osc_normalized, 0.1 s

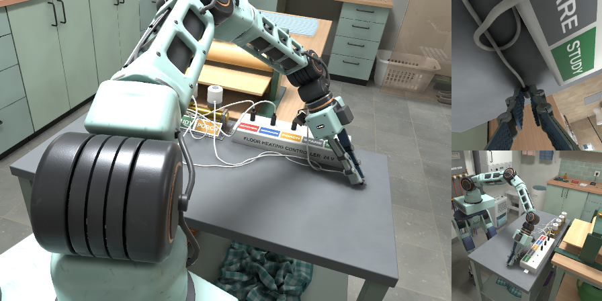R 651 -131 30, 2 -63 -78, 100 -3 5, 13. Base. Camera -147 -200 538, 74 39 -55, 51 -85 8

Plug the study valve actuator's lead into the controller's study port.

[0.004, 0.008, 0.070, 0.081, -0.098, -0.050, 1.00, 0.000, 0.000, 0.000]
